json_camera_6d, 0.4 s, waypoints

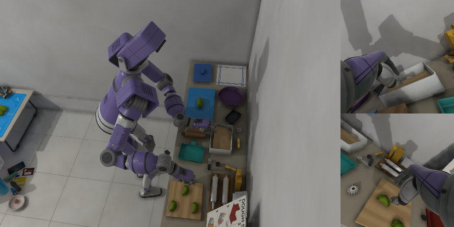R 85 357 1639, 5 63 77, 99 8 -13, 40, tips 14 19 125, 24 74 125, 6 74 125, -10 41 66. L 260 114 1876, 67 55 50, -74 42 53, 5, tips 15 -33 125, 15 -61 126, 6 -44 74, -10 -40 66. Base. Camera 1631, -5 -63 -78
{"right": {"position": [0.085, 0.357, 1.639], "rotation": [0.142, -0.773, 0.619, 0.989, 0.078, -0.129], "gripper": 0.040, "thumb": [0.014, 0.019, 0.125], "index": [0.024, 0.074, 0.125], "middle": [0.006, 0.074, 0.125], "ring": [-0.010, 0.041, 0.066]}, "left": {"position": [0.260, 0.114, 1.876], "rotation": [-0.079, 0.723, -0.687, -0.741, 0.418, 0.525], "gripper": 0.005, "thumb": [0.015, -0.033, 0.125], "index": [0.015, -0.061, 0.126], "middle": [0.006, -0.044, 0.074], "ring": [-0.010, -0.040, 0.066]}, "base": [0.000, 0.000, 0.000]}

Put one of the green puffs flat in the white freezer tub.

{"right": {"position": [0.085, 0.357, 1.639], "rotation": [0.142, -0.773, 0.619, 0.989, 0.078, -0.129], "gripper": 0.040, "thumb": [0.015, 0.019, 0.125], "index": [0.024, 0.074, 0.125], "middle": [0.006, 0.074, 0.125], "ring": [-0.010, 0.041, 0.065]}, "left": {"position": [0.245, 0.083, 1.871], "rotation": [-0.058, 0.748, -0.661, -0.879, 0.276, 0.389], "gripper": 0.005, "thumb": [0.015, -0.033, 0.125], "index": [0.016, -0.061, 0.126], "middle": [0.006, -0.044, 0.074], "ring": [-0.010, -0.040, 0.066]}, "base": [0.000, 0.000, 0.000]}
